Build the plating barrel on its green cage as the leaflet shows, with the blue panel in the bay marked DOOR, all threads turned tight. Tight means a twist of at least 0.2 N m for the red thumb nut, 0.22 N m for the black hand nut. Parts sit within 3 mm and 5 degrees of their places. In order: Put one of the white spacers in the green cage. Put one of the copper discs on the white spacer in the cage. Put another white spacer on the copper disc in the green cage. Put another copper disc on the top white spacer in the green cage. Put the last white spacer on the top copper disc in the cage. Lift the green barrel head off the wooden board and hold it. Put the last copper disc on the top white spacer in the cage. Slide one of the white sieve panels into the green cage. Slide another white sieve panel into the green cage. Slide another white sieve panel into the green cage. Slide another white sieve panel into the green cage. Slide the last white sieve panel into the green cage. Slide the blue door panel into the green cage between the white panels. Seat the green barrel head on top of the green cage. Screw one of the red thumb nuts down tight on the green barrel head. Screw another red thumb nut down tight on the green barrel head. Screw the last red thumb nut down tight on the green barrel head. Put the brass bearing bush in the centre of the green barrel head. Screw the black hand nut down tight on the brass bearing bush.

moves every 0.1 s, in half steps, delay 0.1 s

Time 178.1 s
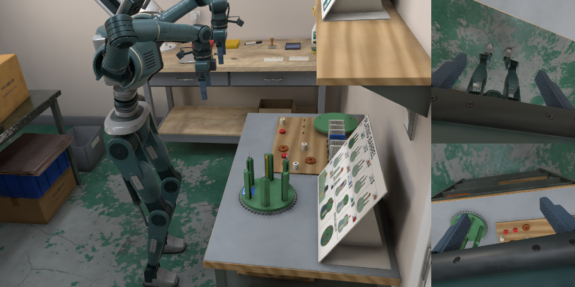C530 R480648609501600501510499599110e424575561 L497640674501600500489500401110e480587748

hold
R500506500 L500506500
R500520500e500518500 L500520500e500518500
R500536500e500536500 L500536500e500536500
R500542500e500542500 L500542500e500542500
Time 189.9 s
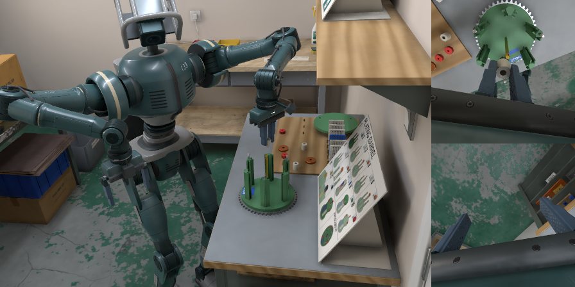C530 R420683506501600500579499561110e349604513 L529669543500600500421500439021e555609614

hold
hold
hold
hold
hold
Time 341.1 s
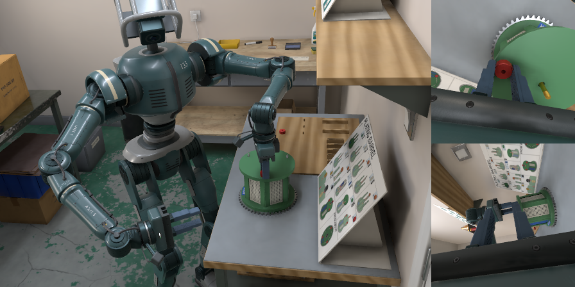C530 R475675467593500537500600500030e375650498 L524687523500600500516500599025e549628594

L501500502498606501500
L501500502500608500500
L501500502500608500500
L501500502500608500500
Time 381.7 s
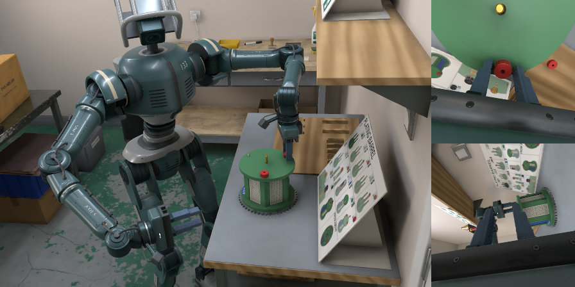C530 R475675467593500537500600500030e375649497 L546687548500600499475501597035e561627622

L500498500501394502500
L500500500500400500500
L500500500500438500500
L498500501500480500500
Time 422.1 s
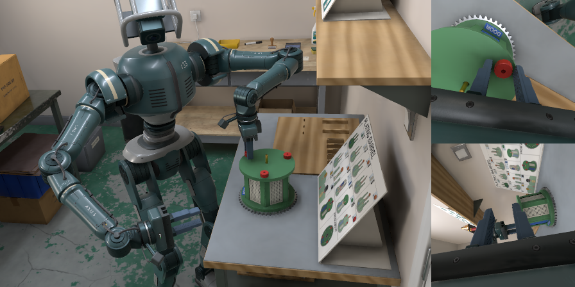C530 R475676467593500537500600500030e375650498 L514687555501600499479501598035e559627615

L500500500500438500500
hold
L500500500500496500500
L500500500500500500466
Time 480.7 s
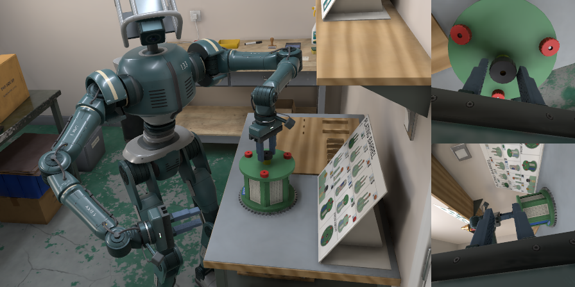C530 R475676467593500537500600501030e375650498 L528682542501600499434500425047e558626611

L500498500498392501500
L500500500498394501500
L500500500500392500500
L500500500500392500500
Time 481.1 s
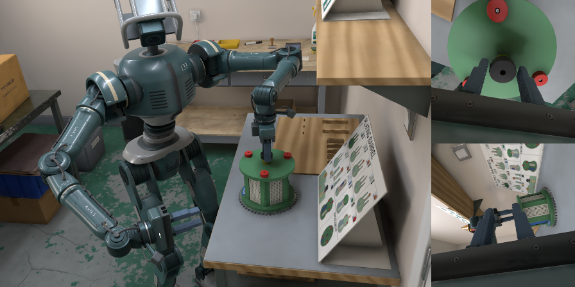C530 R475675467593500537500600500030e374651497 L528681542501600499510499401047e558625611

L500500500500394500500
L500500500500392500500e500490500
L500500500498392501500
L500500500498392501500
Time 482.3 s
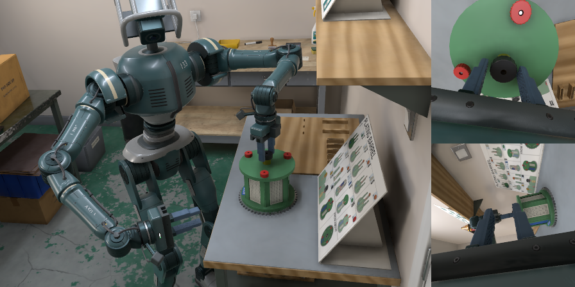C530 R475675467593500537500600500030e375650498 L528681542500600499554501584047e558623611

L500500500500392500500e497488499
L500498500500392500500
L500498500500394500500
L500500500500392500500
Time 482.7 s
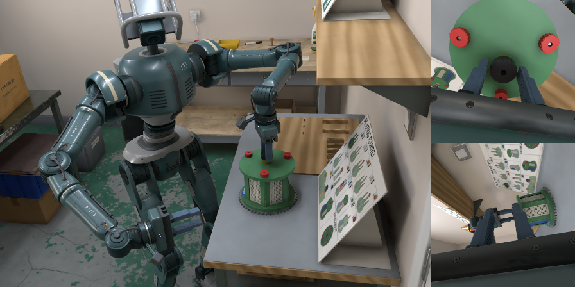C530 R475675467593500537500600501030e375651498 L528681542501600499475501597047e557622611

L500500500500400500500
L500500500500438500500
L500500500500478500500
hold
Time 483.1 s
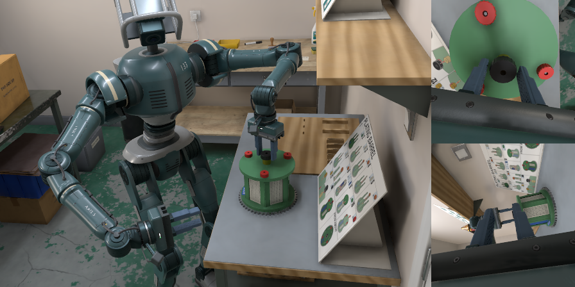C530 R475675467593500537500600500030e375650498 L528681542501600499426501567047e557621611

L500500500500500500460
L500500500500500500460
L500500500500502500460
L500500500498502501461
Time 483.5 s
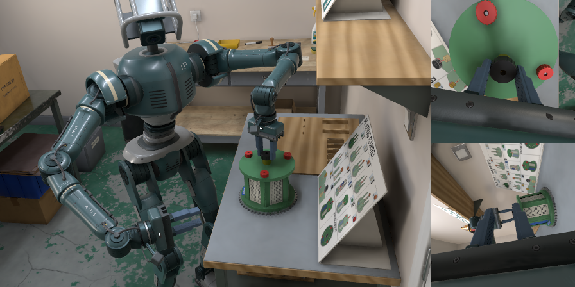C530 R475675467593500537500600500030e375650498 L528681542501600499426501567039e557621611

L500500500500508500500
L500500500500544500500
L500500500500586500500
L500500500500604500500
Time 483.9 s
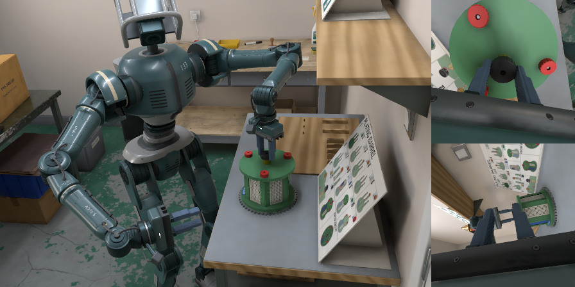C530 R475675467593500537500600500030e375650498 L528681542501600499444501583038e557622611

L500500500500606500500
L500500500500608500500e499496498
L500500500502608499500
L500500500502608499500
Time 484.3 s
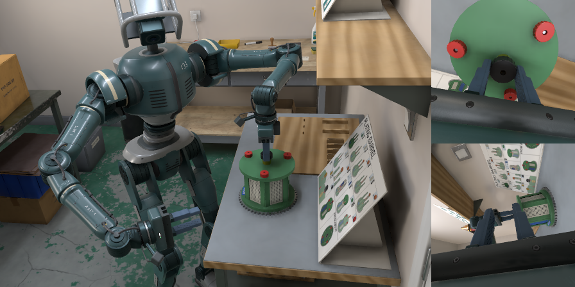C530 R475675467593500537500600500030e375650498 L528681542500600499522501597038e558623612

L500500500502608499500
L500500500502610499500
L500500500502608499500
L500500500501606497500
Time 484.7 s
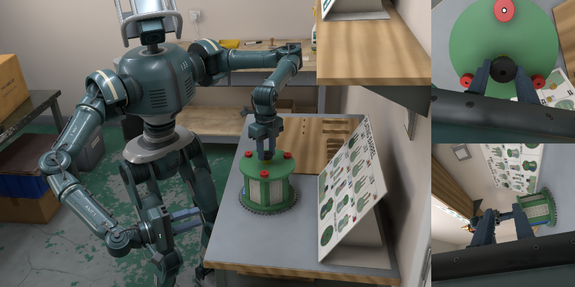C530 R475675467593500537500600500030e375650498 L528681542500600499587501550038e558624612

L499500498501608497500
L499500498501608497500e499496498
L499500498499608498500
L499500498499610498500
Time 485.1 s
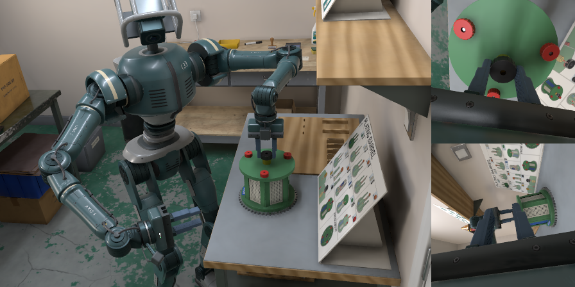C530 R475675467593500537500600500030e375650498 L528682542500600499596500471038e558625611

L499500498499608498500
L499500498499608498500
L499500498499608498500
L499500498499608498500
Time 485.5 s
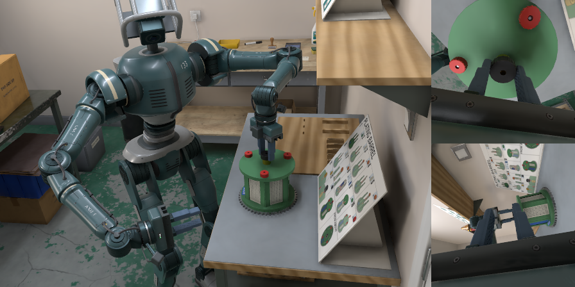C530 R475675467593500537500600500030e375650498 L528682542500600499544499410038e558625611

L499500498499608498500e500498500
L499500498500608500500
L499500498500600500500
L500500500500562500500
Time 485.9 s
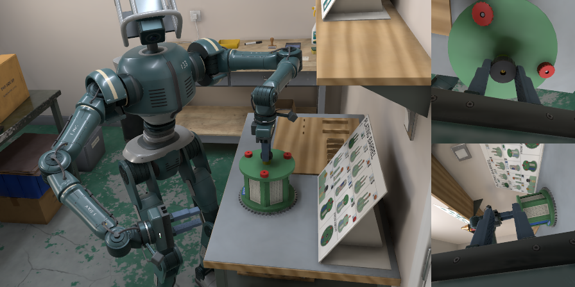C530 R475675467593500537500600500030e375650498 L528682542500600499464499407038e558626611

L500500500500520500500
hold
hold
L499500498500546500500
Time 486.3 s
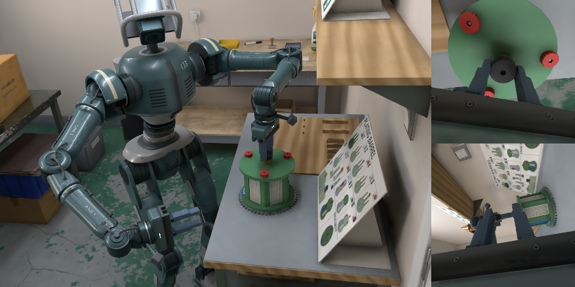C530 R475675467593500537500600500030e375650498 L528682542500600499448500415038e558626611

L499500498500592500500
L500500500500606500500e500498500
L500500500500608500500
L500500500500608500500
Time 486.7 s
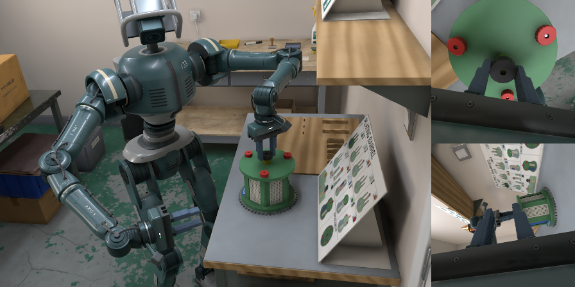C530 R475675467593500537500600500030e375650498 L528682542500600499407500463038e558626611

L500500500500600500510
L500500500500562500509
L500500500500522500500
hold
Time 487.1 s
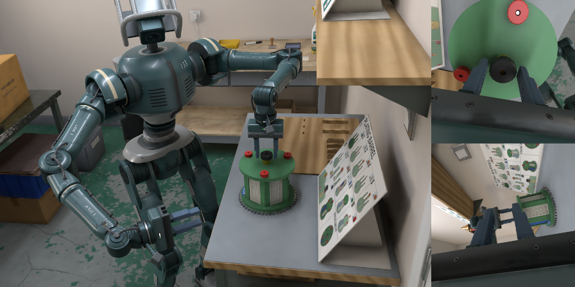C530 R475675467593500537500600500030e375650498 L528682542500600499402500521047e558627611

L500500500500492500500
L500500500500454500500
L500500500500412500500
L500500500500394500500e499494498
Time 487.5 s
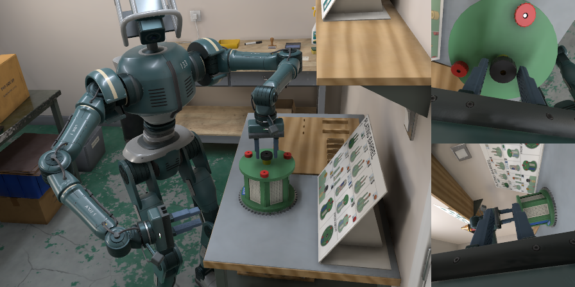C530 R475675467593500537500600500030e375650498 L528682542500600499400500497047e558627611

L500500500500394500500
L500500500500394500500
L500502500500392500500
L500500500500392500500e498492501
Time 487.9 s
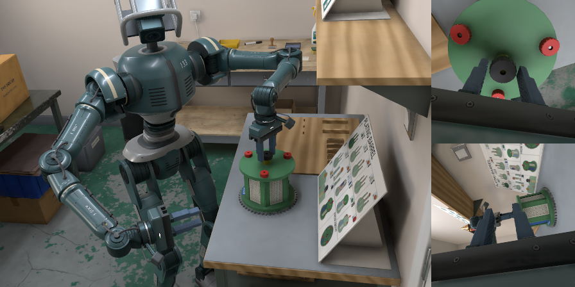C530 R475675467593500537500600500030e375649498 L528682542501600499433500425047e558626611

L500500500500392500500
L500498500498392501500
L500498500498392501500
L500500500500394500500
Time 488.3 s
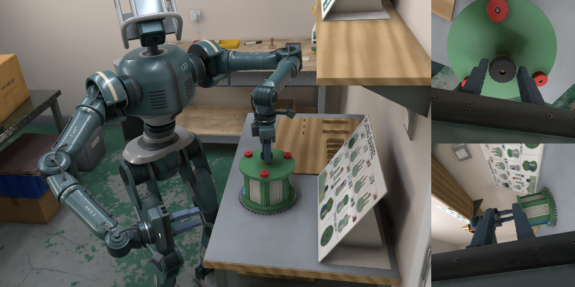C530 R475675467593500537500600500030e374651497 L528682542501600499510499401047e558625611

L500500500500392500500
L500500500500392500500
L500500500500392500500
L500500500500392500500e500490500
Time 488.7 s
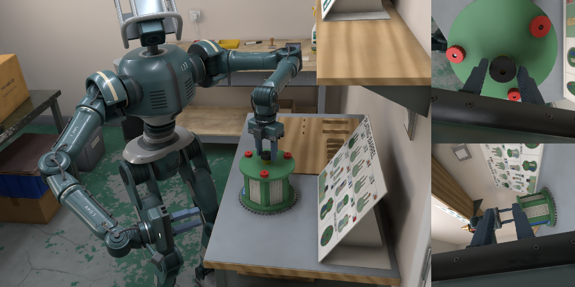C530 R475675467593500537500600500030e375651498 L528682542501600499580499440047e558625611

L500500500498394501500
L500500500498392501500
L500502500500392500500
L500500500500392500500
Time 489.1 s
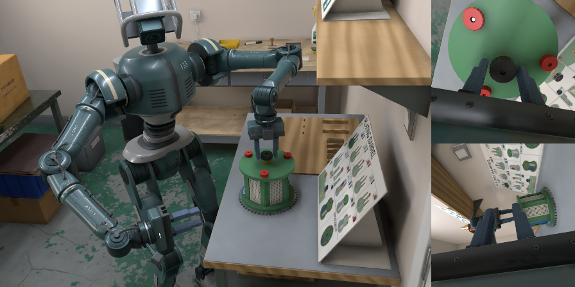C530 R475675467593500537500600500030e375650498 L528682542500600499598500517047e558624611

L500500500500392500500
L500500500500392500500
L500500500500392500500e500492500
L500500500500392500500
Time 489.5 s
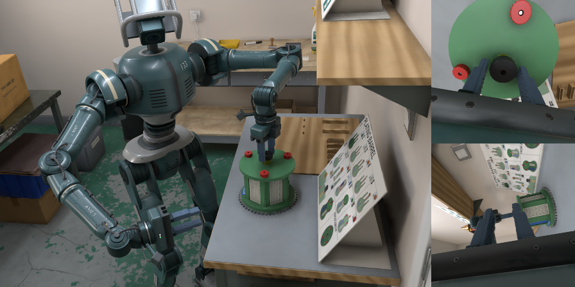C530 R475675467593500537500600500030e375650498 L528682542500600499554500584047e558624611

L500500500500392500500
L500500500500394500500
L500500500500392500500
L498500501500392500500e498488501
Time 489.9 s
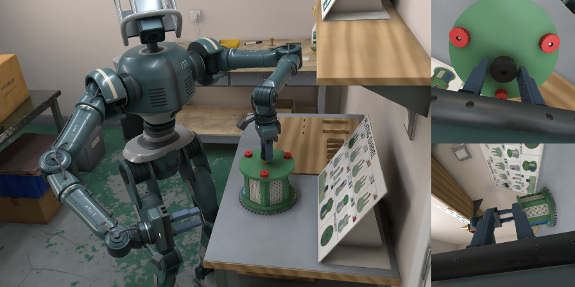C530 R475676467593500537500600500030e375650498 L528682542500600499476501597047e558623611

L498500501500400500500
L500498500500438500500
L500498500500478500500
hold
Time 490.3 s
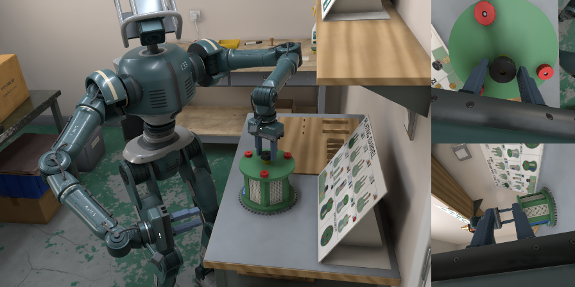C530 R475675467593500537500600500030e375650498 L528682542500600499426501567047e557621611

L500500500500500500460
L500500500500500500460
L500502500500500500460
L500502500500500500462
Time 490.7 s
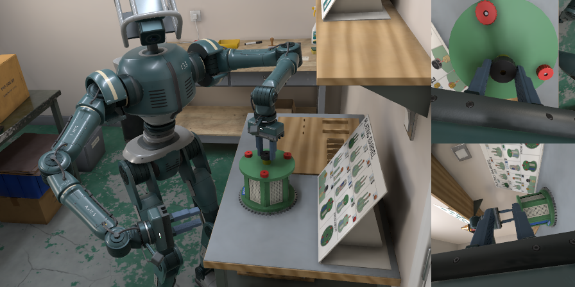C530 R475675467593500537500600500030e375650498 L528682542501600499426501567038e557621611

L500502500500508500500
L500502500500546500500
L500502500500588500500
L500502500500604500500
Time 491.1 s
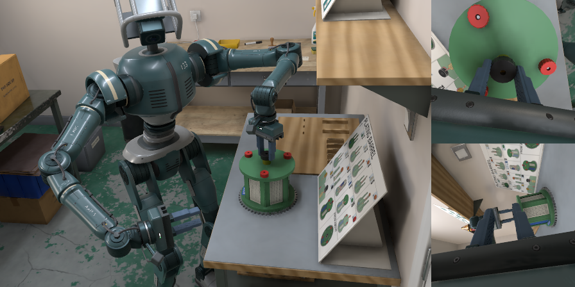C530 R475675467593500537500600500030e375650498 L528682542501600499444501583037e557622611

L500502500500606500500
L500502500500610500500
L500502500500610500500
L500502500500608500500e500498500
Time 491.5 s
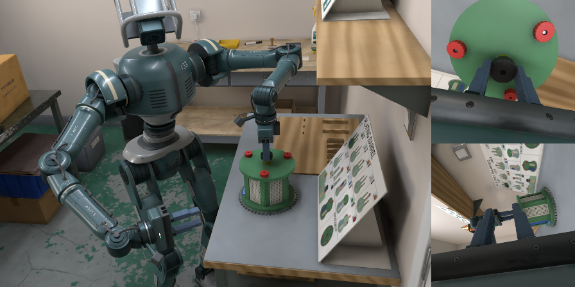C530 R475675467593500537500600500030e375650498 L528682542500600499522501598037e558623611

L500502500500608500500
L500502500502608499500
L499502498502608499500
L499502498500606500500
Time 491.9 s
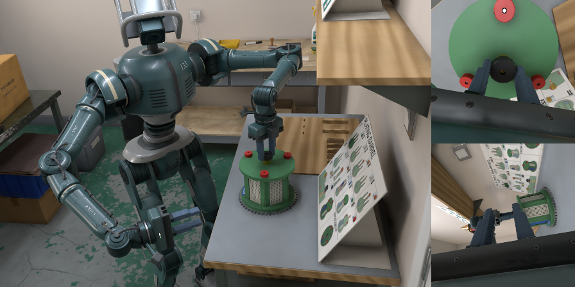C530 R475675467593500537500600500030e375650498 L528682542500600499587500550037e558624611

L499502498500606500500
L499502498500608500500
L499502498499610498500
L499502498499610498500e499498498
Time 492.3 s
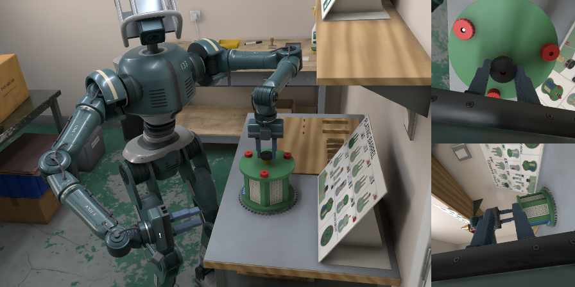C530 R475675467593500537500600500030e375650498 L528682542500600499596500471037e558625611

L499502498500608500500
L499502498499608498500
L499502498499608498500
L499502498500608500500
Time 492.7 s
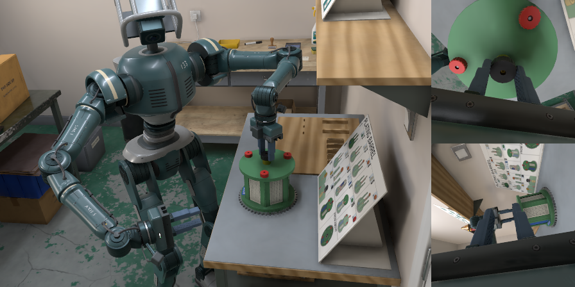C530 R475675467593500537500600500030e375650498 L528682542500600499543499410037e558625611

L499502498500608500500
L499502498500608500500e499498498
L499502498500610500500
L500500500499610498500
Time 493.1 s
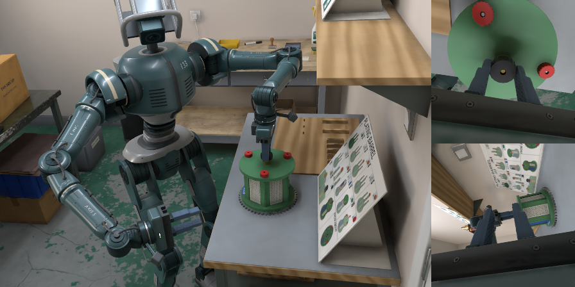C530 R475675467593500537500600500030e375650498 L528682542500600499464499407037e558626611

L500500500499610498500
L500500500502610499500
L498500501502612499500
L498500501500612500500
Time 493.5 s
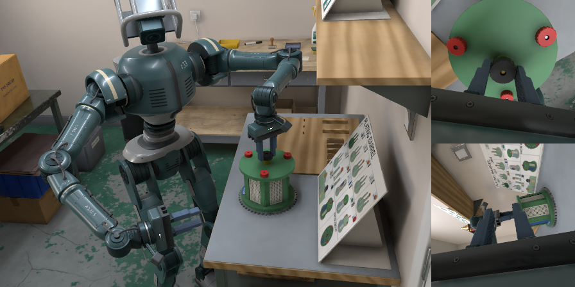C530 R475675467593500537500600500030e375650498 L528682542501600499407500462038e558627611

L500500500500604500500e500498500
L500500500502564499500
L500500500
L500500500500506500500
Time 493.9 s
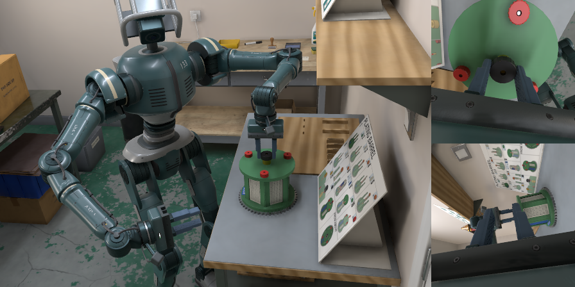C530 R475675467593500537500600500030e375649498 L528682542500600499402501519038e558627611

hold
L500500500500504500510
hold
hold
hold
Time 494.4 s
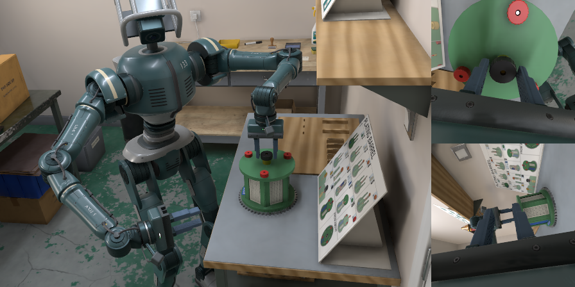C530 R475675467593500537500600500030e375650498 L528682542500600499402501521047e558627611

L500496500
L501472502
L499448509
L499446538
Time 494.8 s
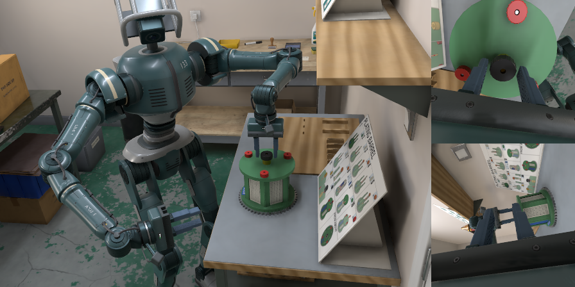C530 R475675467593500537500600500030e375650498 L528679542500600499402501521047e558625611

L498454566
L499468583
L499478590
L498480592
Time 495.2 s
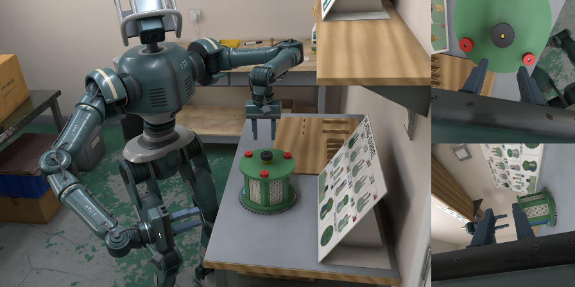C530 R475675467593500537500600500030e375650498 L527669555501600499402501521047e561622622

L496482588e509494581
L498486577e503490573
L499488559e500494556
L499492533e499500529
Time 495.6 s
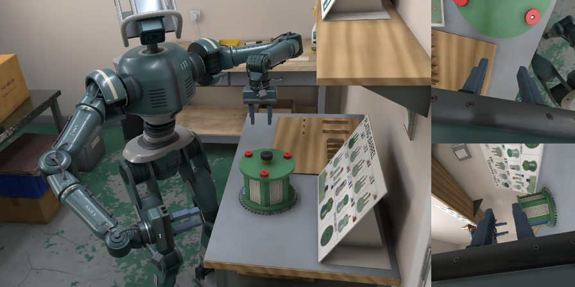C530 R475675467593500537500600500030e375650498 L527666574501600499402501521047e563620639

hold
hold
hold
hold
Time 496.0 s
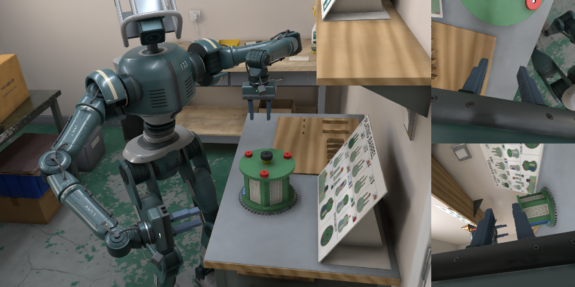C530 R475675467593500537500600500030e375650498 L527664578501600499402501521047e563620643

hold
hold
hold
hold
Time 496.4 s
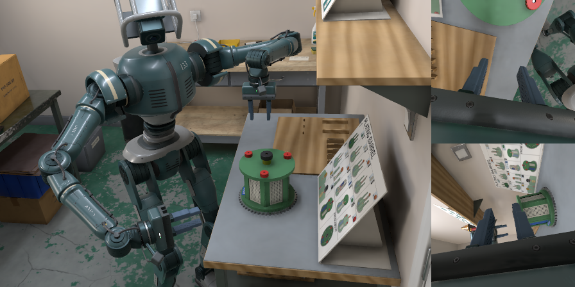C530 R475675467593500537500600500030e375650498 L527665578501600499402501521047e563620643

hold
hold
hold
hold
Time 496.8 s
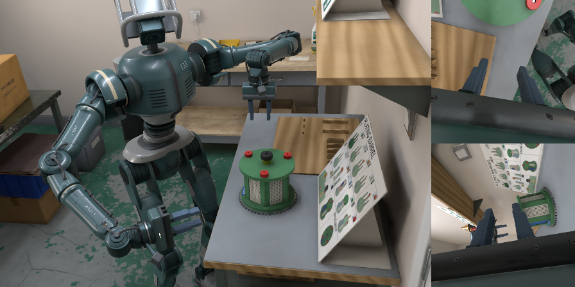C530 R475675467593500537500600500030e375650498 L527665578500600499402501521047e563620643

done
